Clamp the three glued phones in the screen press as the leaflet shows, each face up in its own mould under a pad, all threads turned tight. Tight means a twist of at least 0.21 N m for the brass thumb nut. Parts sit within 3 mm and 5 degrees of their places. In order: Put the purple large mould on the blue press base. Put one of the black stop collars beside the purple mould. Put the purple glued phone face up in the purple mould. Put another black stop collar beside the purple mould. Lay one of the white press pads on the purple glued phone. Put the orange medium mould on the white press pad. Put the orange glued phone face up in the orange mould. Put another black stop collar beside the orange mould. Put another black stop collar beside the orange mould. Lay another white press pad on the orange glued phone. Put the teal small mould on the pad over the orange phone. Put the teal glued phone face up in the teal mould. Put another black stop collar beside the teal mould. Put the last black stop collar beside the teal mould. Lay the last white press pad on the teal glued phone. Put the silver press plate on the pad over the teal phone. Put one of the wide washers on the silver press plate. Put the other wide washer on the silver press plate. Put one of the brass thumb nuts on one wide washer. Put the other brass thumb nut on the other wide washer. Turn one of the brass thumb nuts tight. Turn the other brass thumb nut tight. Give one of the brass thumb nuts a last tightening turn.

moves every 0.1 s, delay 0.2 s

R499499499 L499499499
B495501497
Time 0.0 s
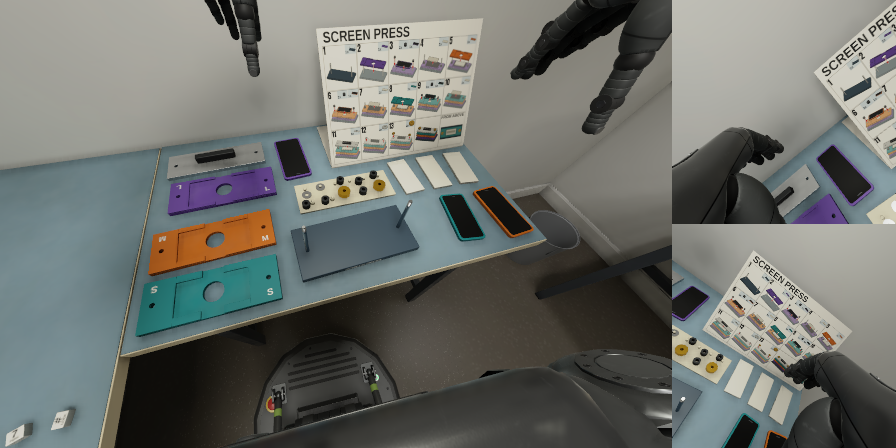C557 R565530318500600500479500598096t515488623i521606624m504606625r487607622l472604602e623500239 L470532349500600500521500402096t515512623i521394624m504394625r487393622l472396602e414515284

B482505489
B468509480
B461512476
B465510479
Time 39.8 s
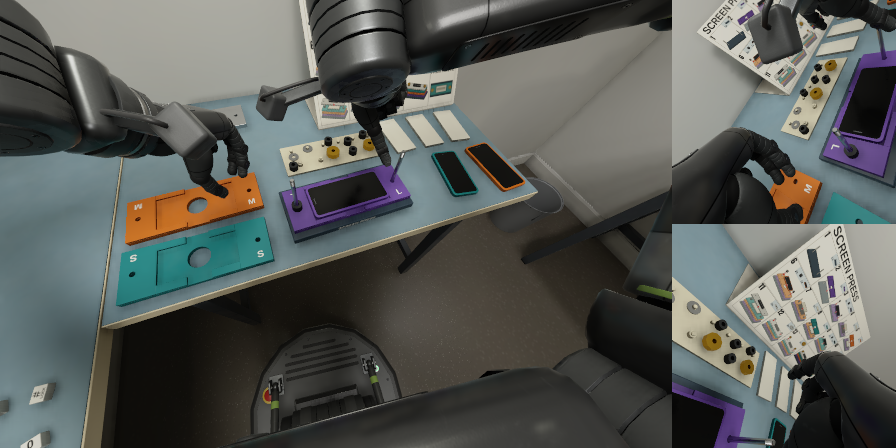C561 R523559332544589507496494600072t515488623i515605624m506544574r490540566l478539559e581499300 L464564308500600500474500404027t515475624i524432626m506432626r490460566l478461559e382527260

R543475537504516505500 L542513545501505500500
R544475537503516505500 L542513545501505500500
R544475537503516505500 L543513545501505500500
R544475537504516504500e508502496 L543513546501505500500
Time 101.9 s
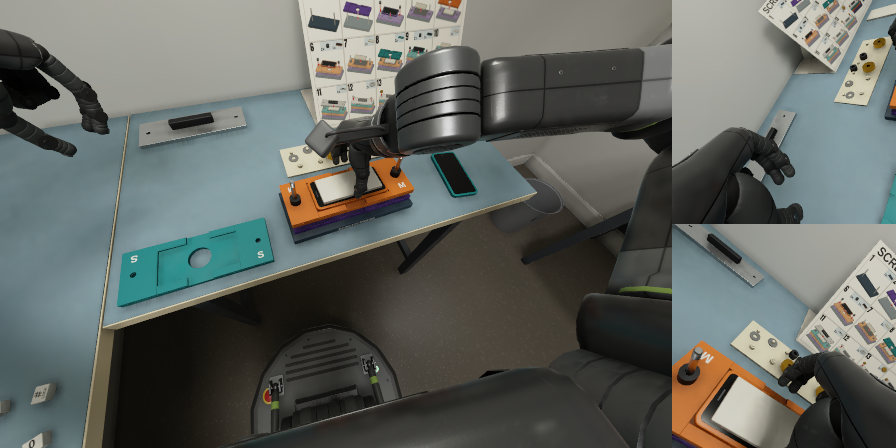C560 R509575321498600501463499593070t515504624i524589626m507589625r490541566l479539559e599525303 L422547308500600500475500403027t515474624i523432625m506432626r490460566l479461559e368529230

R498492497t500497500i499504500m500503501
R493486495t500492500i499509500m500509501
R478486488t500487499i500512500m500514500
R463492480500501500500t500487499i500509500m500514500e455482518
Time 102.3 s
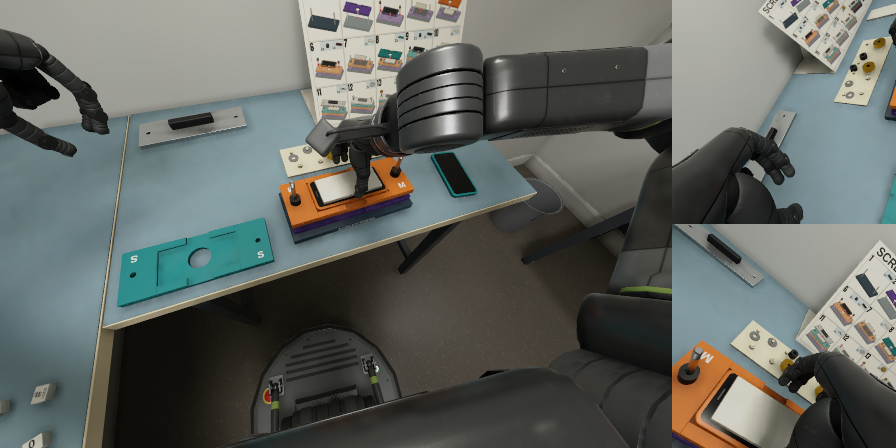C560 R509574321498600500463499593074t515502624i524591626m507591625r490540566l479539559e599525303 L422547308500600500475500403027t515474624i523432625m506432626r490460566l479461559e368529230

R451499474i500507499e440481522
R447502473500501499500i500504499e433483519
R447504472e433487515
R447503472
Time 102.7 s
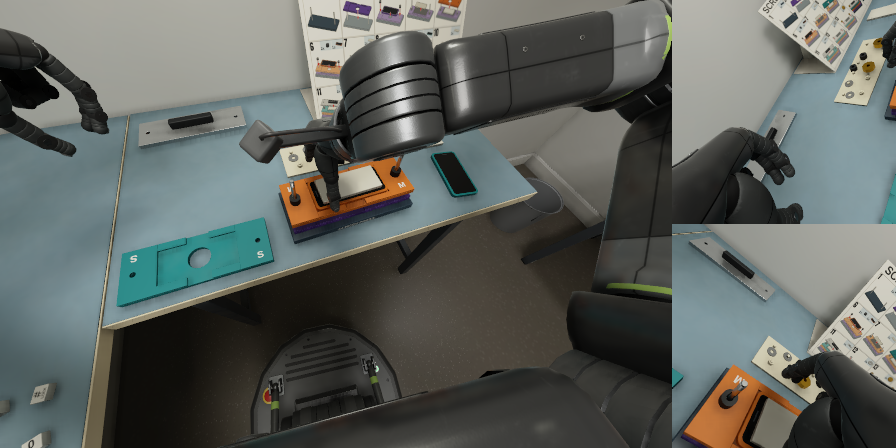C561 R493572312499600501464499593096t515488623i524604625m507606626r490540566l479539559e579517310 L422547308500600500475500403027t515474624i523432625m506432626r490460566l479461559e369529230

R448503472
R449503472500501500500
R448504472e435496495
R448504472e436497490
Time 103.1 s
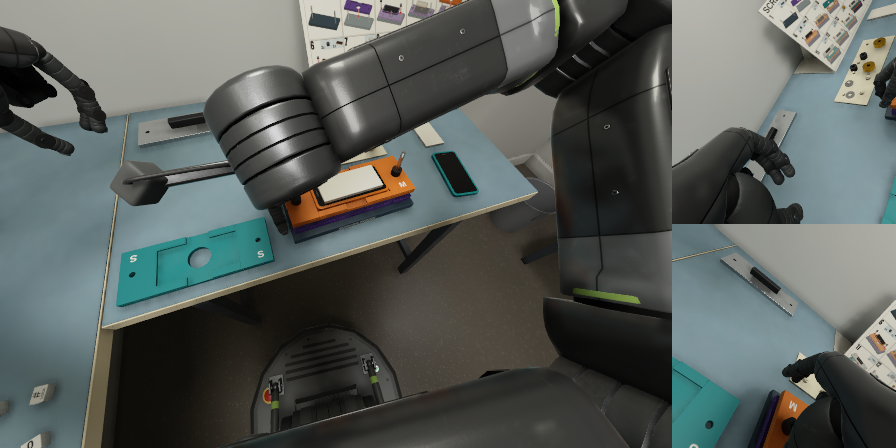C561 R476573303499600501465499594096t515488623i524604625m507607626r490540566l479539559e560514312 L422546308500600500475500403027t515474624i523432625m506432626r490460566l479461559e369529230

R448504473e438499486
R450506473500501500500e442504484
R456517476e448513486
R464528480e454530491
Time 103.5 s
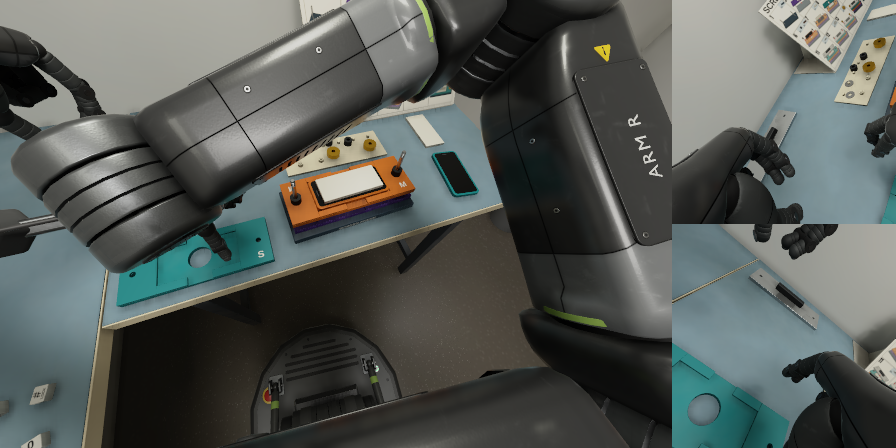C561 R456575293500600501466499594096t515488623i524604625m507607626r490540566l479539559e536513309 L422547308500600500475500403027t515474624i523432625m506432626r490460566l479461559e369529230

R479531488e471534498
R490525494e484532502
R498514498e494518502
Re497509501
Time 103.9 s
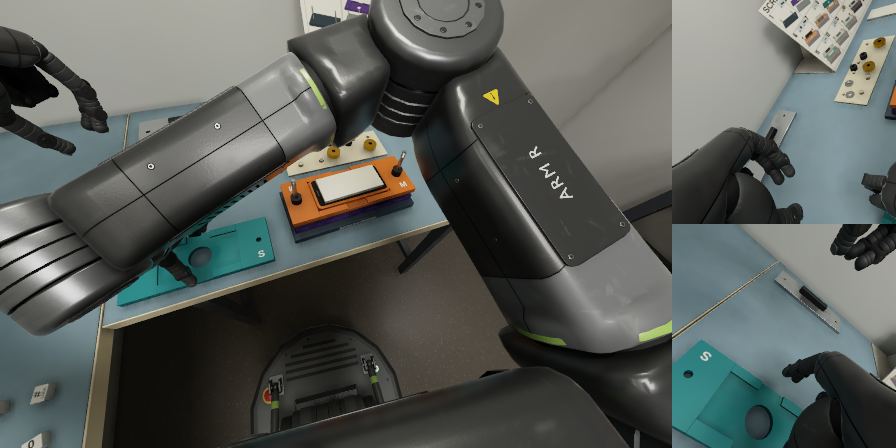C561 R444585287500600500466500594096t515488623i524604625m507607626r490540566l479539559e519521305 L423547308500600500475500403027t515474624i523432625m506432626r490460566l479461559e369529230

hold
hold
hold
hold
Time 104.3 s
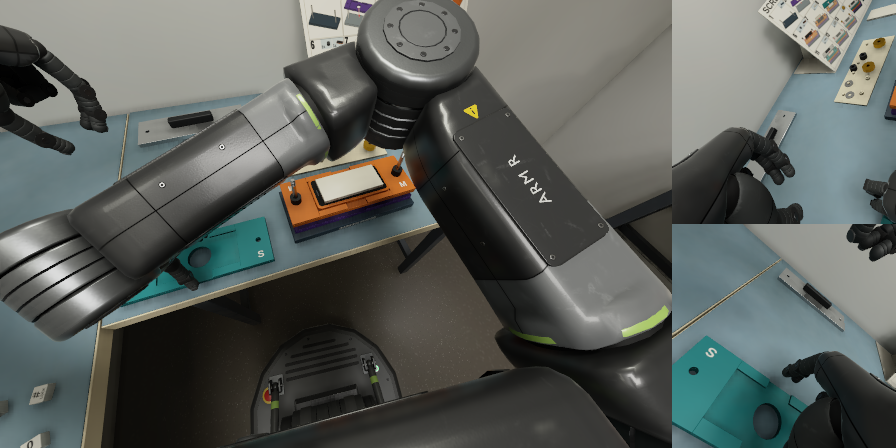C561 R443587286500600501466499594096t515488623i524604625m507607626r490540566l479539559e518526305 L423546308500600500475500403027t515474624i523432625m506432626r490460566l479461559e369529230

hold
R502498500
hold
hold
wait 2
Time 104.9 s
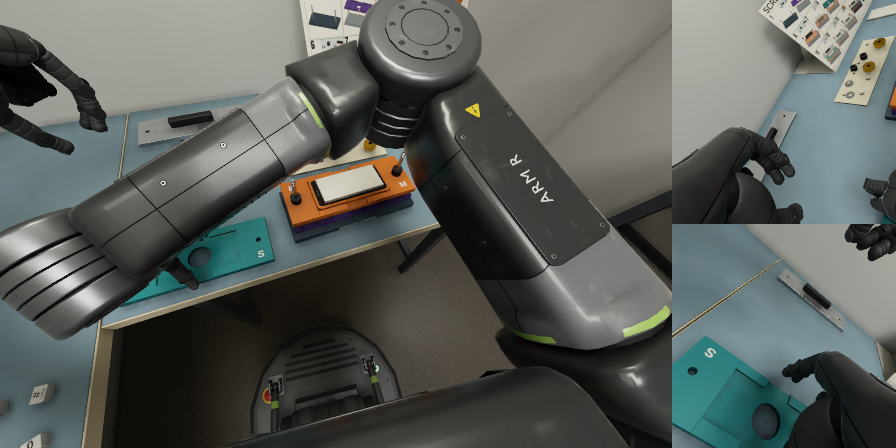C561 R444587286500600501466499594096t515488623i524604625m507607626r490540566l479539559e518525305 L423546308500600500475500403027t515474624i523432625m506432626r490460566l479461559e369529230

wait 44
R502504499e499507501
R502509499e499515503
R503515499e498524504
R502517500e499529505
R502515500e499527504
R501509500e499520502
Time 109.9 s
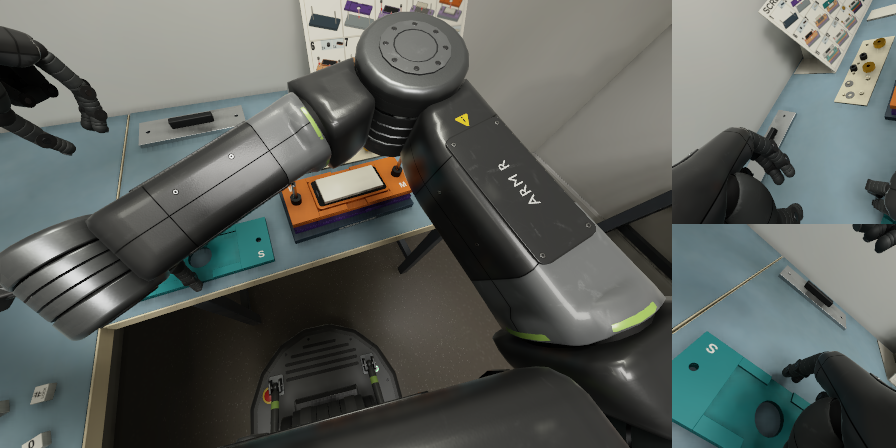C561 R444590286500600500466500594096t515488623i524604625m507607626r490540566l479539559e518530307 L423547308500600500475500403027t515474624i523432625m506432626r490460566l479461559e369529230

R501504499
Rm499500500
hold
Rt500507501i500497500m500497500
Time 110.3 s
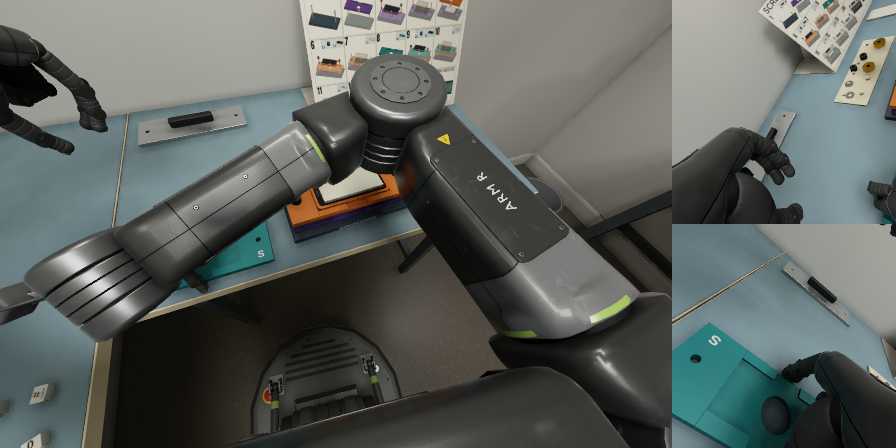C561 R444594287500600501466498594096t515488623i524604625m507607625r490540566l479539559e517538308 L423546308500600500475500403027t515474624i523432625m506432626r490460566l479461559e369529230

Rt500509501i500495500m500494500
Ri500496500
Ri500504499m500493501
Rt500503501m500493501
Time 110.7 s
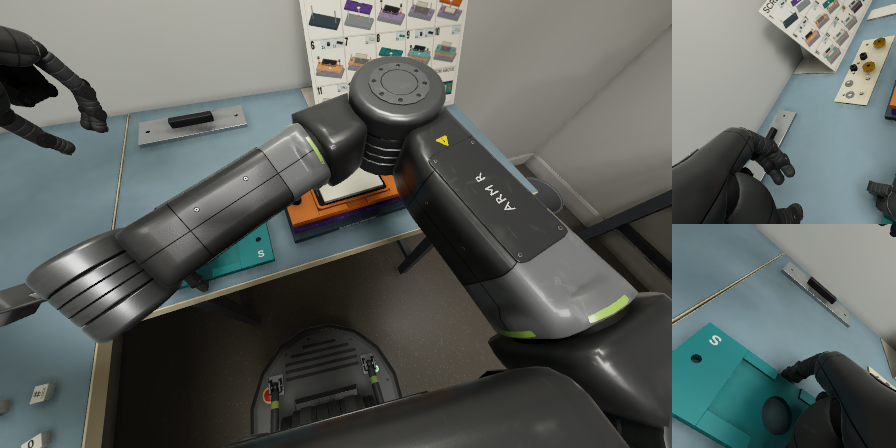C561 R444594287499600502466498594096t515491623i523600626m506606625r490540566l479539559e517538308 L423547308500600500475500403027t515474624i523432625m506432626r490460566l479461559e369529230

Rm500493501
hold
Rt500508501i500498500m500496501
Rt500520502i500493502m500490501r500500498l500501498
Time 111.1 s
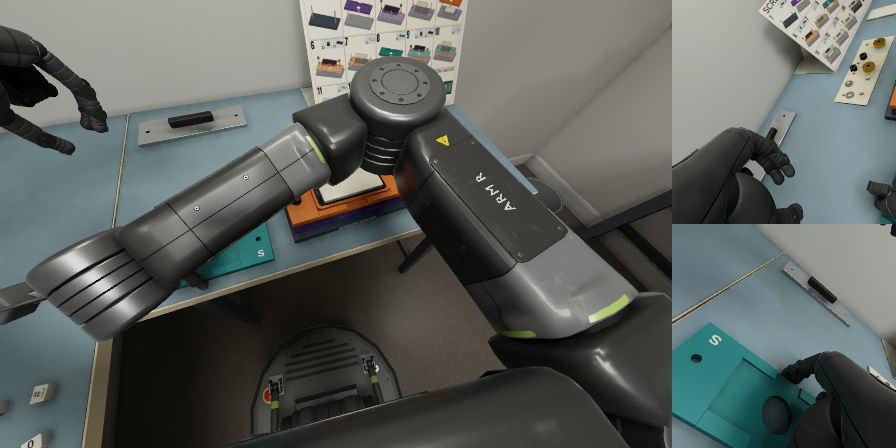C561 R444594287500600501466499594096t515493624i524603625m507604624r490540566l479539559e517538308 L423546308500600500475500403027t515474624i523432625m506432626r490460566l479461559e369529230

Rt501531502i499487503m500484502r500500497l501500497
Rl501501497
Rt501522501i499490502m500489501r500500497l501501497
Rt501525501i500488503m499487501r500500497
